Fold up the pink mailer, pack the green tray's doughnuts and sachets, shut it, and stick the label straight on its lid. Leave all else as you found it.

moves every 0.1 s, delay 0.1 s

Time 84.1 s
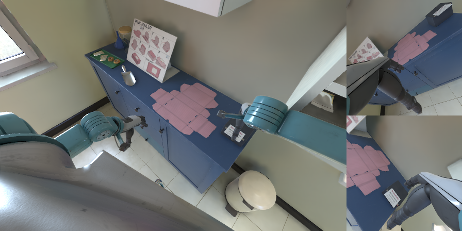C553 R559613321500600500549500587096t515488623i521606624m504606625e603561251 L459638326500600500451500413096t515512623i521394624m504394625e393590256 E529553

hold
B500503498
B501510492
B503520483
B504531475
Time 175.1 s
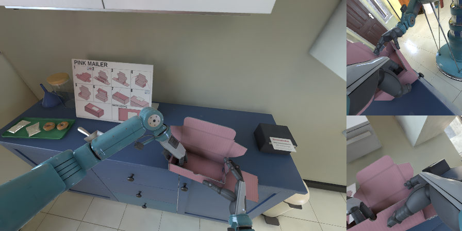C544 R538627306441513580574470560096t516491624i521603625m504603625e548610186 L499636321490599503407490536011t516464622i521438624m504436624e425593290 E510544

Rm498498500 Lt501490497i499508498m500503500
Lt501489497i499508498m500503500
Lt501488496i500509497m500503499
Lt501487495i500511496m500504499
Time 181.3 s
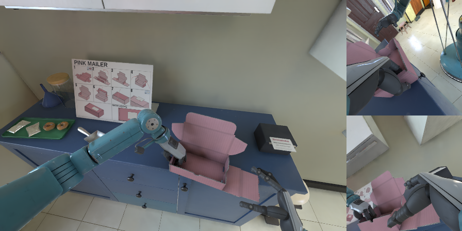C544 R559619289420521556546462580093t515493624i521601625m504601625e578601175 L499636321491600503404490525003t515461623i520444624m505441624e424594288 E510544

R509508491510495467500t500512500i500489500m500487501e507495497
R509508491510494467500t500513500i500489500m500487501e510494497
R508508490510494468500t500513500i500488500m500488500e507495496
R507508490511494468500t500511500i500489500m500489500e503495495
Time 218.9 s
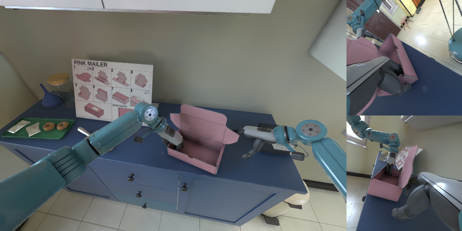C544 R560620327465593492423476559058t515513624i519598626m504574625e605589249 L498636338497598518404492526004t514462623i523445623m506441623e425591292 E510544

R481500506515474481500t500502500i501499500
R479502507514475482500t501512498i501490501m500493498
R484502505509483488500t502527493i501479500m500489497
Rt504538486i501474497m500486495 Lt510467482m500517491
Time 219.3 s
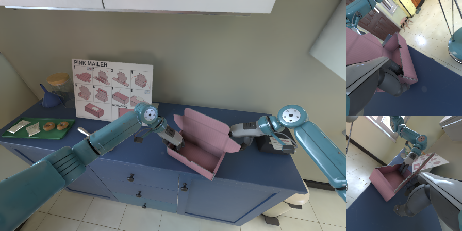C544 R554620330490599503404489526023t516535621i519581627m504565623e601586258 L498636338497598517404492526005t512461622i521445623m505439623e425591292 E510544

Rt503530487i501477496
Rt498480506i501497499m500509503
Rt497469511i501504500 Lt512467482i499512495
Ri502507501
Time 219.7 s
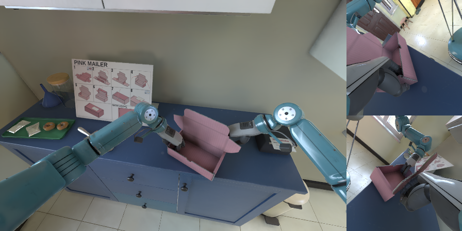C544 R554621330490599502404489526021t516533622i520569625m504568624e601586258 L498636338497598517404492526005t511462622i520445623m503439623e425591292 E510544

Ri502505501m500504501
Ri501505501
hold
R504501497t500497500i501507500m500503500 Lt514467482m502518490
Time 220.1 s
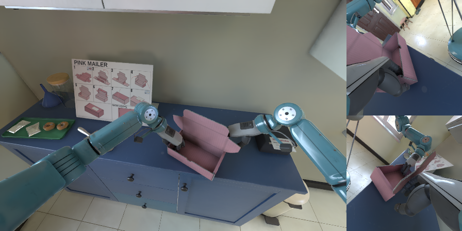C544 R554621330490599503404489527035t515522624i521571625m504572625e601586258 L498636338497598517404492526005t511462622i519445623m503439623e425591292 E510544

R519501490t500497500i501508500
R532501484t500497500i501507500m500503500
R537500479i500503500
R536500477i500501500
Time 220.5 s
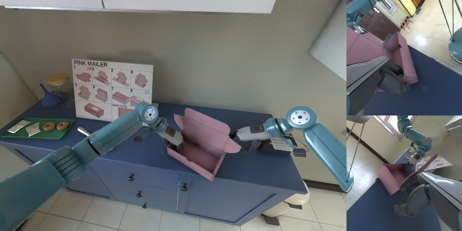C544 R565621323490599503404489527044t515519624i522580625m504575625e608585251 L498636338497598518404492526004t514462623i520445623m507440622e425591292 E510544

R534500476i500499500
R526500473i500497500 Li500512495m498518490
R508500468i499496500e518494469
R489501465 Lt508469483i500515493
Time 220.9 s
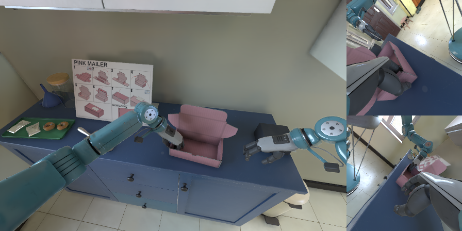C544 R575621311490599503404489526043t515518624i522577625m504575625e616583238 L498636338496598517404492525003t518461622i521443624m509442621e425591292 E510544

R476501468
R474500476i500499500
R484500488
hold
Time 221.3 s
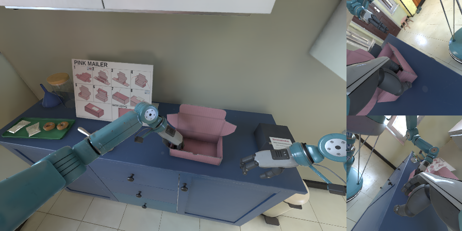C544 R566621301490599503404490527042t515518624i521576625m504576625e618583230 L498636338496598517404492525003t519461622i521443624m509443621e425591292 E510544

hold
R492499520500499500500t500501500i500498500m500498500
R484498540500498500500t500503500i500497500
R481497549500498500500t501517497i500489498m500494498
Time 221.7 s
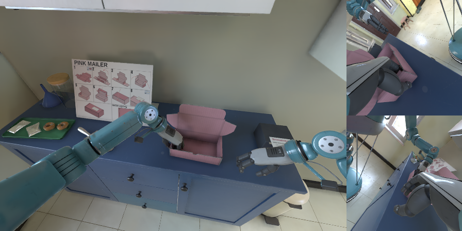C544 R562620312489599502404489525038t515520624i521573625m504574625e614585239 L498636338496598517404492525003t519461622i521443624m509443621e425591292 E510544

R481498548500498500500t500502500i500498500m500499500
R481501547t501514497i500491498m500494499
R483505543501499499500t499493501i500504501m500501501
R489504527
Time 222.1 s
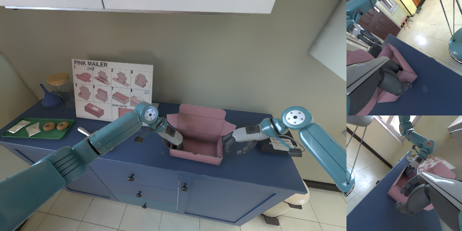C544 R555621329490599502403490523023t516530623i521566624m504570625e602585258 L498636338496598517404492525003t519461622i521443624m509443621e425591292 E510544

hold
R500500501
R500500500500500500500
hold
